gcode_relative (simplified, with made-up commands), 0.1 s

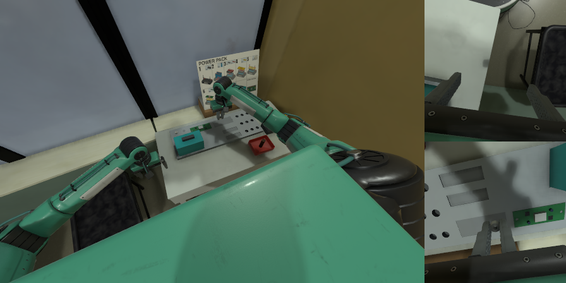R 634 -311 876, 0 0 -100, 6 100 0, 15. L 473 123 845, 0 0 -100, 0 100 0, 110. Base. Camera 120 -29 1495, 50 -23 -83, -41 -91 0

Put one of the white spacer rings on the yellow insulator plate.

T1 G91 G1 X-10.5 Y-25.7 Z5.4 A0.0 B0.0 C0.0 S0.0
